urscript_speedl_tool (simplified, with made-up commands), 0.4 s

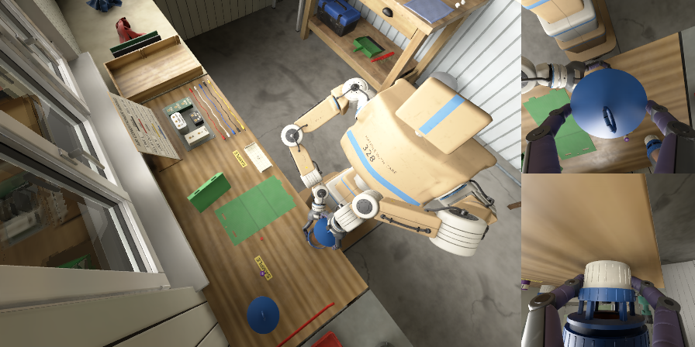R 271 1145 171, 0 64 -77, 100 0 0, 60, tips 0 -40 146, 0 37 147. L 270 935 166, 0 100 0, 27 0 -96, 105, tips 0 62 146, 0 -59 147. Base. Camera 1168, 1 92 40, 100 -1 0

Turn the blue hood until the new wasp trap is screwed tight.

right: speedl(in_tool([0.000, 0.000, 0.000, 0.00, 0.00, 0.00]), a=5)
right: rq_move(164)
right: set_thumb([0.000, 0.000, 0.000])
right: set_index([0.000, 0.000, 0.000])
left: speedl(in_tool([0.001, 0.000, 0.001, -0.02, 0.01, 1.99]), a=5)
left: rq_move(73)
left: set_thumb([0.000, 0.000, 0.000])
left: set_index([0.000, 0.000, 0.000])
set_base([0.000, 0.000, 0.000])
